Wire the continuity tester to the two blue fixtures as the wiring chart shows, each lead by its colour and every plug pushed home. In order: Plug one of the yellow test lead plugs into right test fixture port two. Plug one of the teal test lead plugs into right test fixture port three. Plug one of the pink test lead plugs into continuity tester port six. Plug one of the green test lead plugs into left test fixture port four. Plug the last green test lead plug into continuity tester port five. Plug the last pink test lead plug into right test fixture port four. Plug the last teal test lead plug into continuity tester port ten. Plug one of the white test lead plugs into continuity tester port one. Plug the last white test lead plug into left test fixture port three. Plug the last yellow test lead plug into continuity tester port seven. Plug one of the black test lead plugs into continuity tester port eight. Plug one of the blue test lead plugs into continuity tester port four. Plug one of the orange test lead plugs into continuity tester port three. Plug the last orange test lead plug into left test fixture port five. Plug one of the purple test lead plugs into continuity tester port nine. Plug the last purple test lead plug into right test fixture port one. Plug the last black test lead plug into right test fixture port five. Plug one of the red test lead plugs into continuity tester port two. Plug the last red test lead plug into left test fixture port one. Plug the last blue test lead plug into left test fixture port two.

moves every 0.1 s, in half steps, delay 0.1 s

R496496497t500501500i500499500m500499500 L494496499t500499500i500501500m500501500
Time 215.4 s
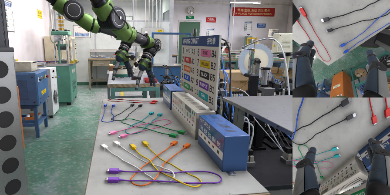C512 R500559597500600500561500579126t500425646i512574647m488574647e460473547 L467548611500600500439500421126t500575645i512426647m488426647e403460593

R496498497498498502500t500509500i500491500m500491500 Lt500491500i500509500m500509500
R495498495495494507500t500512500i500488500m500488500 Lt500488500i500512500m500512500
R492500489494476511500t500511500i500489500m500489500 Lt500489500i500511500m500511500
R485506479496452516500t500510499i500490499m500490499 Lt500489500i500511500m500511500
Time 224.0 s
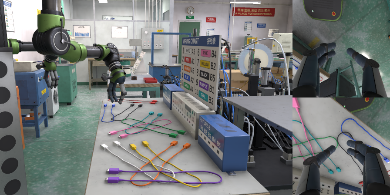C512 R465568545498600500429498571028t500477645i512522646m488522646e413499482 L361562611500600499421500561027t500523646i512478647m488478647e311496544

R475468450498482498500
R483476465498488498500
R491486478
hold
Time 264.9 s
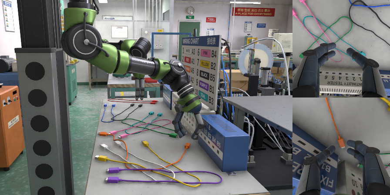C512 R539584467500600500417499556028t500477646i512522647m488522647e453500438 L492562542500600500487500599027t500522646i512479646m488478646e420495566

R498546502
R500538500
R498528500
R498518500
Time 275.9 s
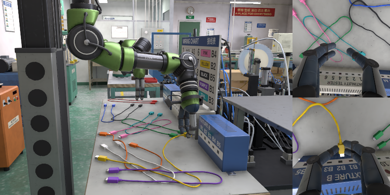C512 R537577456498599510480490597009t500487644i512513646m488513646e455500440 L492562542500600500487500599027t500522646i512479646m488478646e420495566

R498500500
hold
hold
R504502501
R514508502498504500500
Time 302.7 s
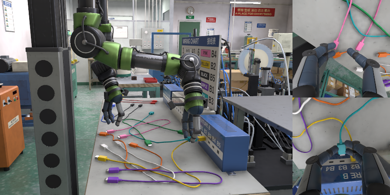C512 R539577447499600505484495599014t500485644i512516646m488517646e453500463 L467581502500600500570500429028t500523645i512478646m488478646e442497594

hold
hold
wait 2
R508504501500502500500
R518510502500504500500
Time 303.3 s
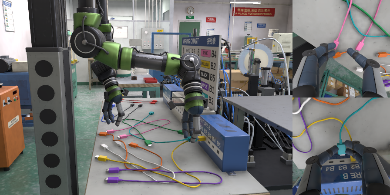C512 R539577447499600505484495599014t500485644i512516646m488516646e453500463 L467581502500600500570500429028t500523645i512478646m488478646e442497594

R526516503502506500500
R528518503
R528514503500504500500
R526510503
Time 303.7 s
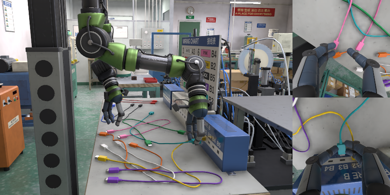C512 R543579447499600506486494599014t500485644i512516646m488516646e457500463 L467581502500600500570500429028t500523645i512478646m488478646e442497594

R524504503500502500500
R520502502
R518498502
R516498502
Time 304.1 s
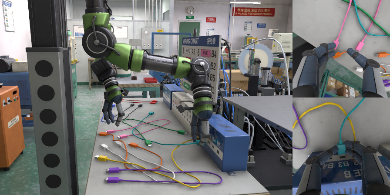C512 R547580448499600506488494599014t500485644i512516646m488516646e462500463 L467581502500600500570500429028t500523645i512478646m488478646e442497594

R512498501
R512498501
R514498504
R516498504
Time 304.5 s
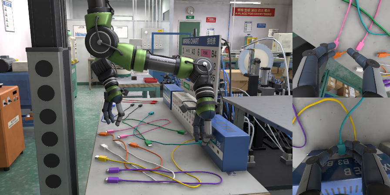C512 R549581448498600506488494599014t500485644i512516646m488516646e464500463 L467581502500600500570500429028t500523645i512478646m488478646e442497594

R518498502500498498500
R518498502500496498500
R518498502
R520498502500494498500
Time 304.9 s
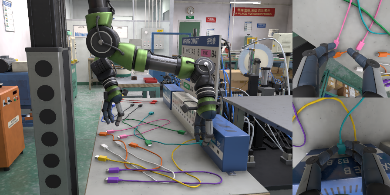C512 R549581448498600506487494599014t500485644i512516646m488516646e466500463 L466581501500600500570500429028t500523645i512478646m488478646e442497594

R522496503
R522496503
R520498504500496498500
R520498504
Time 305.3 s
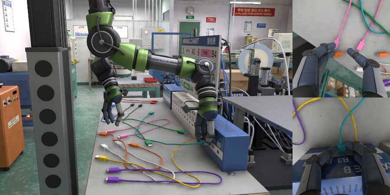C512 R550581448498600506484494598014t500485644i512516646m488516646e466500463 L466581501500600500570500429028t500523645i512478646m488478646e442497594

R520496504t500527486i500477490m500478491
hold
hold
R510496503t500514494i500488496m500489496 L495510509500524500500
R502496502t500499500i500499500m500499500 L486518516500544500500
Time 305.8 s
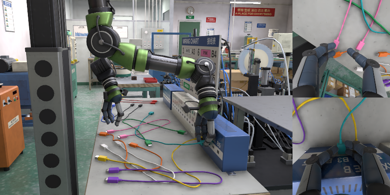C512 R550581448498600506483494598014t500485644i512516646m488516646e466500463 L466581501500600500570500429028t500523645i512478646m488478646e442497595

R500498502t500498500i500501500m500501500 L481526520498554500500
Rt500498500i500502500m500502500 L482528518498548500500
L486532512498532502500
L493536507
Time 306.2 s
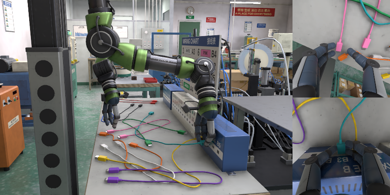C512 R550580448498600506483494598019t500482644i512518647m488517646e465500463 L464585504500600500551500414028t500523645i512478646m488478646e441497598

L496536503
Rm500502500 L498530500
Rt500501500 L498518500500502500500
L500508500
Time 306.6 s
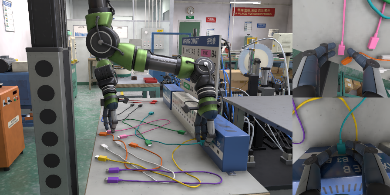C512 R550581448499600506483494598020t500481644i512519647m488518646e465500463 L463590505499600500545500411028t500523645i512478646m488478646e441497597

Rm500502500
hold
hold
R500492502m500503500 Lt500497500i500503500m500504500
R500486502 L500498502t500496500i500504500m500505500
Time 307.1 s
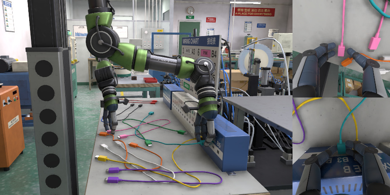C512 R550581448499600506483494598020t500482644i512519647m488518646e465500463 L463591505499600500544500410028t500523645i512478646m488478646e441497596

R500474502 L498500502i500504500
R498464500m500501500 L498500502t500496500i500504500m500505500
R494454499 Lt500496500i500504500m500505500
R490452499500500500500 L498500502500500498500t500496500i500504500m500505500
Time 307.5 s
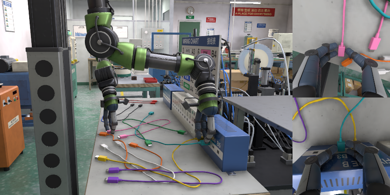C512 R550576448499600506483494598021t500482644i512519647m488520646e464500463 L463591505499600500544500410016t500518645i512484646m488485647e441497596

R478452497498490502500m500499500 Lt500496500i500504500m500505500
R470456496496476503500t500499500i500501499 Lt500501500i500501500m500500499
R466462498492464503500t500498501i500501500 L498494500t500490496i500507497m500508497
R466468500490462501500t500497501m500500501 L500486500t500479490i500516493m500516493
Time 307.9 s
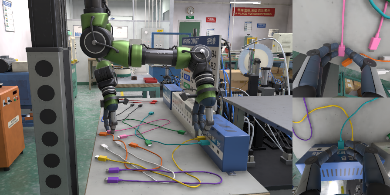C512 R547569448497600504473496596021t500481645i512519646m488520646e458500463 L463591505500600500544500410014t500517645i512486646m488486646e441497597

R456470499492488499500 L502466498500494500500t500471484i500522490m500523490
R446470496497518496500 L510448501500484500500t500473485m500522489
R448472496499538494500 L527436509502464500500i500522490m500523489
R458476495499542494500 L546434518504442502500t500475487
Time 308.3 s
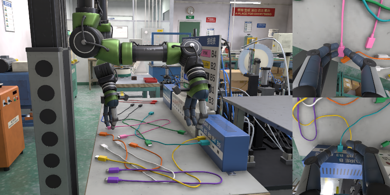C512 R540565447498600501472499596024t500479645i512520647m488520647e452500462 L464586505500600500548500413010t500514644i512486646m488487646e440496598

R474484497497532496500 L566438524503424504500
L577446529502412504500
L585458530500404504500
L587470529500400504500
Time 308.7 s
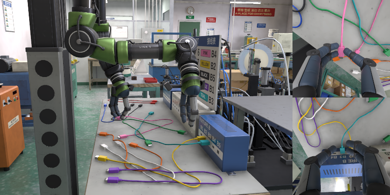C512 R537562447501600499488501599024t500479645i512520647m488520647e448500462 L474576509497600500579503439010t500514644i512486646m488487646e438496599

L589484527500400504500
L589494529500400504500
L591502531502400504500
L590506535502400502500
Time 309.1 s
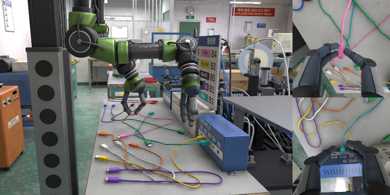C512 R537562447501600499488501599024t500479645i512520647m488520647e448500462 L488574513494600497599506489010t500514644i512486646m488487646e435497593

L592506539504400500500
L591504543504400500500
L591500545502400498500
L589498545500400498500
